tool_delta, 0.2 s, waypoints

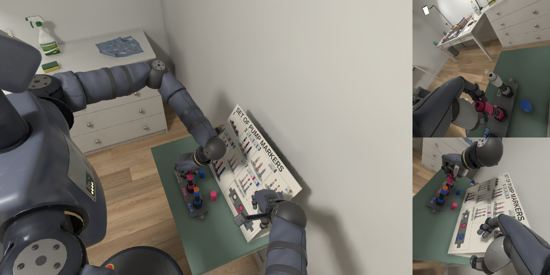R 142 727 357, 0 100 0, -8 0 100, 45, tips 15 16 124, 23 77 125, 6 77 125, -10 40 66, -22 40 60. L -83 806 569, 0 100 0, 95 0 -32, 17, tips 15 -31 124, 24 -62 125, 6 -63 125, -10 -43 56, -22 -42 51. Camera 929, -2 73 68, 100 3 0

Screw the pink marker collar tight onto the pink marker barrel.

R500500500t500500500i500500500m500500500r500500500l500500499 L500500500500500500485t500490497i499504499m500506498r500501500l501500500
